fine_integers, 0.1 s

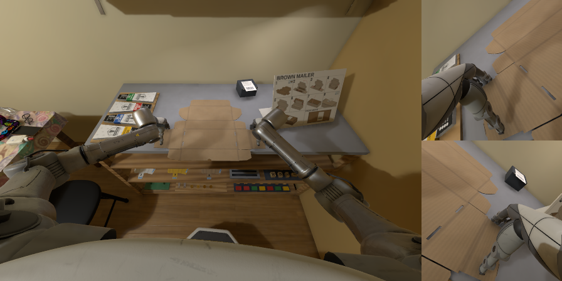R 676 -195 841, -9 -1 -100, 99 9 -9, 104, tips 9 -10 133, 25 113 135, 6 114 135, -11 113 131. L 635 313 841, -9 -1 -100, -99 -8 9, 104, tips 9 10 133, 25 -113 135, 6 -113 135, -11 -113 131. Base. Head 5 53. Camera 129 7 1491, 60 5 -80, 9 -100 0
67635,-19518,84119,-20849,-22717,1056,10370,875,-1004,13304,2489,11293,13468,643,11363,13538,-1137,11320,13131,63529,31346,84142,22570,-20853,-958,10370,876,995,13307,2492,-11306,13464,641,-11346,13536,-1135,-11322,13130,0,0,0,891,9206

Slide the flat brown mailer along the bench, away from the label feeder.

64996,-19809,83955,-20759,-22627,1226,10370,877,-993,13308,2491,11221,13493,643,11063,13538,-1140,11305,13136,60883,31153,83953,22468,-20779,-1107,10370,876,996,13308,2489,-11244,13485,641,-11046,13536,-1135,-11322,13130,-2,-4,2,914,9198
